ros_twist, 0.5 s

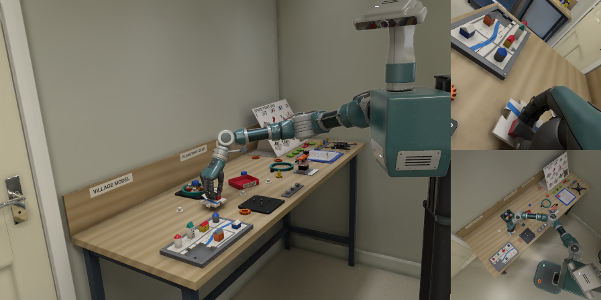R 636 -267 47, 0 0 -100, 51 86 0, 18, tips 15 31 124, 23 63 125, 7 63 125, -10 40 59, -21 40 54. Base. Camera 368 1094 582, 15 -96 -25, -99 -14 -7

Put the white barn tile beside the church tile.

twist: {linear: {x: -0.002, y: 0.005, z: 0.016}, angular: {x: 0.00, y: 0.00, z: -0.03}}
gripper: {position: 0.003}
thumb: {thumb_x: 0.000, thumb_y: 0.000, thumb_z: 0.000}
index: {index_x: 0.000, index_y: 0.000, index_z: 0.000}
middle: {middle_x: 0.000, middle_y: 0.000, middle_z: 0.000}
ring: {ring_x: -0.002, ring_y: 0.003, ring_z: -0.004}
little: {little_x: -0.001, little_y: 0.004, little_z: -0.008}
cmd_vel: {linear: {x: 0.000, y: 0.000}, angular: {z: 0.000}}
